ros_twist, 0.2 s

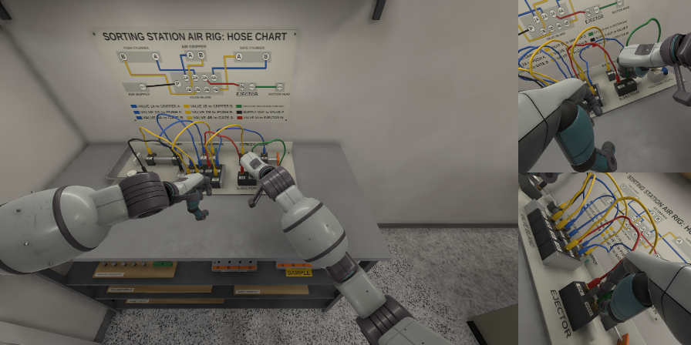R 720 25 79, 59 -3 -80, 65 60 46, 0, tips 20 51 152, 33 74 158, 8 56 151. L 523 171 114, 5 -27 -96, -100 -1 -5, 35, tips 23 -20 140, 23 -96 141, 9 -55 93. Base. Head 0 45. Camera 113 0 666, 71 0 -70, 0 -100 0

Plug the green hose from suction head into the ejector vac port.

right_twist: {linear: {x: -0.008, y: -0.002, z: -0.009}, angular: {x: 0.13, y: 0.09, z: -0.03}}
right_gripper: {position: 0.000}
right_thumb: {thumb_x: 0.000, thumb_y: 0.000, thumb_z: 0.000}
right_index: {index_x: 0.000, index_y: -0.005, index_z: -0.006}
right_middle: {middle_x: 0.000, middle_y: 0.000, middle_z: 0.000}
left_twist: {linear: {x: 0.000, y: 0.000, z: 0.000}, angular: {x: 0.00, y: 0.00, z: 0.00}}
left_gripper: {position: 0.035}
left_thumb: {thumb_x: 0.000, thumb_y: 0.000, thumb_z: 0.000}
left_index: {index_x: 0.000, index_y: 0.000, index_z: 0.000}
left_middle: {middle_x: 0.000, middle_y: 0.000, middle_z: 0.000}
cmd_vel: {linear: {x: 0.000, y: 0.000}, angular: {z: 0.00}}
head: {pan: 0.00, tilt: 0.00}
